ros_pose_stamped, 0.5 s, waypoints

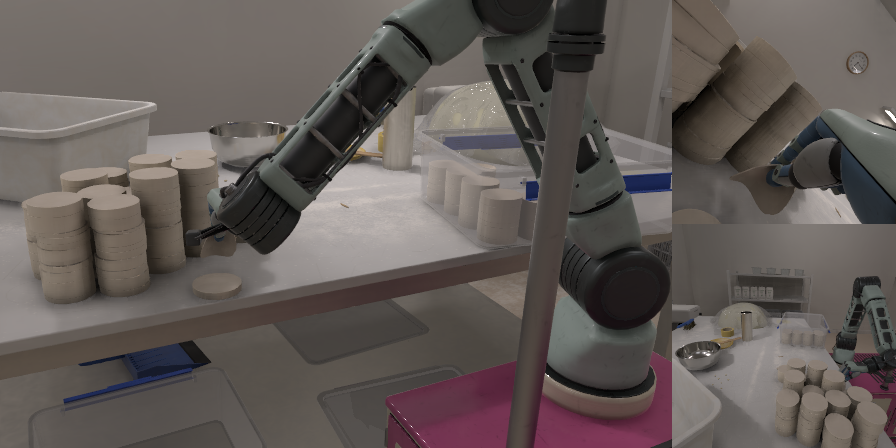R 543 472 73, 58 -2 -82, 82 0 58, 0, tips 13 35 106, 15 45 106, 5 37 57, -8 34 51, -18 34 46. Camera -353 680 421, 85 -39 -35, -41 -91 1
pose: {position: {x: 0.5429, y: 0.4721, z: 0.0732}, orientation: {x: 0.677, y: 0.671, z: 0.205, w: 0.221}}
gripper: {position: 0.0000}
thumb: {thumb_x: 0.0127, thumb_y: 0.0348, thumb_z: 0.1057}
index: {index_x: 0.0148, index_y: 0.0450, index_z: 0.1061}
middle: {middle_x: 0.0053, middle_y: 0.0365, middle_z: 0.0575}
ring: {ring_x: -0.0082, ring_y: 0.0345, ring_z: 0.0508}
little: {little_x: -0.0182, little_y: 0.0337, little_z: 0.0461}

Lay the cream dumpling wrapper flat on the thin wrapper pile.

pose: {position: {x: 0.5176, y: 0.4911, z: 0.0499}, orientation: {x: 0.672, y: 0.665, z: 0.221, w: 0.237}}
thumb: {thumb_x: 0.0131, thumb_y: 0.0437, thumb_z: 0.1030}
index: {index_x: 0.0157, index_y: 0.0359, index_z: 0.1029}
middle: {middle_x: 0.0053, middle_y: 0.0366, middle_z: 0.0579}
ring: {ring_x: -0.0083, ring_y: 0.0349, ring_z: 0.0513}
little: {little_x: -0.0180, little_y: 0.0337, little_z: 0.0461}
